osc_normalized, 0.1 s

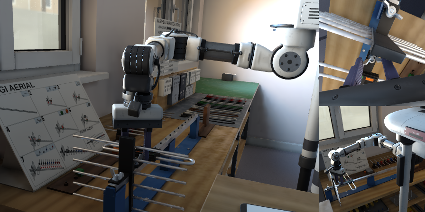R 561 415 135, -1 0 -100, 84 54 -1, 38. Base. Camera 282 1065 410, 32 -92 -21, -94 -34 6

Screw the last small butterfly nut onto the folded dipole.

[0.006, -0.002, 0.000, 0.000, 0.000, -0.319, 0.48, 0.000, 0.000, 0.000]
